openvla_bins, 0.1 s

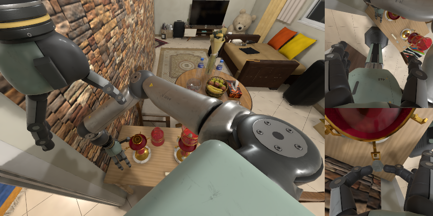R -241 268 711, 16 60 78, 44 67 -60, 21, tips 0 -22 129, 23 92 138, 0 17 131, -23 82 143. L -156 13 246, 0 67 74, 78 -46 42, 126, tips 0 76 145, 23 -74 147, 0 -74 147, -23 -74 147. Base. Camera 862, 0 -67 -74

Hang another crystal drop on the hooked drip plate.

128 129 128 128 128 128 11 128 128 128 128 128 128 128 128 128 128 128 128 128 128 128 128 128 128 255 128 128 128 128 128 128 128 128 128 128 128 128 128 128 128
